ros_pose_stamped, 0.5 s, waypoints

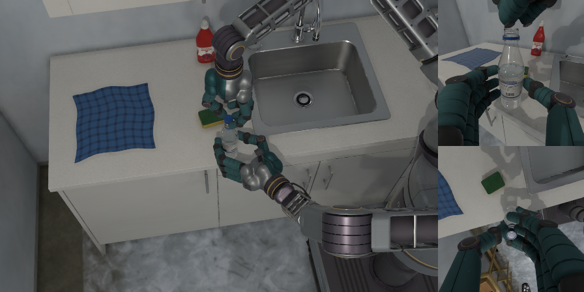R 691 -388 244, 0 0 -100, -96 29 0, 13, tips 0 -21 231, 37 1 230, 0 20 235, -37 15 235. L 687 -359 90, 46 -86 -22, -88 -47 0, 59, tips 0 45 232, 37 -41 235, 0 -42 235, -37 -41 235. Camera 842 529 1666, -6 -49 -87, -99 15 -2
right_pose: {position: {x: 0.6914, y: -0.3885, z: 0.2443}, orientation: {x: -0.596, y: 0.803, z: 0.002, w: 0.001}}
right_gripper: {position: 0.0126}
right_thumb: {thumb_x: 0.0000, thumb_y: -0.0209, thumb_z: 0.2312}
right_index: {index_x: 0.0368, index_y: 0.0011, index_z: 0.2299}
right_middle: {middle_x: 0.0000, middle_y: 0.0200, middle_z: 0.2350}
right_ring: {ring_x: -0.0368, ring_y: 0.0152, ring_z: 0.2351}
left_pose: {position: {x: 0.6875, y: -0.3585, z: 0.0899}, orientation: {x: 0.671, y: -0.403, z: 0.534, w: 0.320}}
left_gripper: {position: 0.0588}
left_thumb: {thumb_x: 0.0000, thumb_y: 0.0446, thumb_z: 0.2319}
left_index: {index_x: 0.0368, index_y: -0.0411, index_z: 0.2350}
left_middle: {middle_x: 0.0000, middle_y: -0.0425, middle_z: 0.2349}
left_ring: {ring_x: -0.0368, ring_y: -0.0408, ring_z: 0.2348}

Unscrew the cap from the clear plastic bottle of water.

right_pose: {position: {x: 0.7694, y: -0.4199, z: 0.2747}, orientation: {x: -0.484, y: 0.875, z: 0.001, w: -0.002}}
right_gripper: {position: 0.0000}
right_thumb: {thumb_x: 0.0000, thumb_y: -0.0006, thumb_z: 0.2225}
right_index: {index_x: 0.0369, index_y: 0.0008, index_z: 0.2298}
right_middle: {middle_x: 0.0000, middle_y: 0.0032, middle_z: 0.2281}
right_ring: {ring_x: -0.0369, ring_y: -0.0005, ring_z: 0.2285}
left_pose: {position: {x: 0.6855, y: -0.3544, z: 0.0906}, orientation: {x: 0.670, y: -0.403, z: 0.535, w: 0.320}}
left_gripper: {position: 0.0745}
left_thumb: {thumb_x: 0.0000, thumb_y: 0.0558, thumb_z: 0.2320}
left_index: {index_x: 0.0369, index_y: -0.0534, index_z: 0.2351}
left_middle: {middle_x: 0.0000, middle_y: -0.0526, middle_z: 0.2350}
left_ring: {ring_x: -0.0369, ring_y: -0.0519, ring_z: 0.2349}
